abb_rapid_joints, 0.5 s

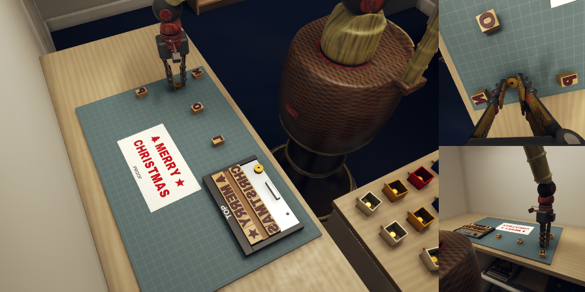R joints 33 20 40 92 0 29 73, 475 -285 37, -1 0 -100, 97 -26 -1, 24. Torso joints 242. Base. Camera 821 562 887, -31 -51 -80, -86 52 0
MoveAbsJ [32.6,20.2,39.7,91.6,-0.2,28.6,72.6], vmax, fine, tool0;
g_MoveTo 24.1;
Set_torso [242.5];
Set_base [0.0,0.0,0.0];

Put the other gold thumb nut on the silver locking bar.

MoveAbsJ [31.9,16.4,38.5,93.7,-0.2,31.4,68.7], vmax, fine, tool0;
g_MoveTo 19.4;
Set_base [0.1,0.1,0.0];
